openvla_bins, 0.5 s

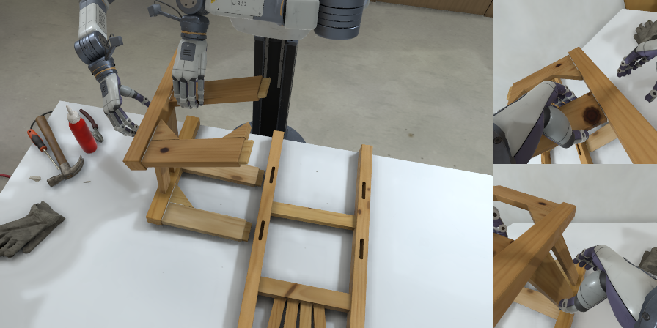R -284 -129 1088, 70 51 51, -21 82 -54, 77, tips 15 0 124, 21 93 126, 4 93 126, -13 93 122, -27 94 107. L -142 -181 1004, 7 57 82, 25 -81 54, 59, tips 15 -10 124, 21 -84 125, 4 -85 126, -12 -84 121, -28 -84 109. Base. Camera 1887, 0 -55 -83

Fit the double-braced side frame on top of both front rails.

128 128 128 128 128 128 206 128 128 128 128 128 128 128 128 128 128 128 128 128 128 128 137 137 135 136 100 147 118 129 128 128 128 128 128 128 128 128 127 129 129 129 127 127 128 128 128
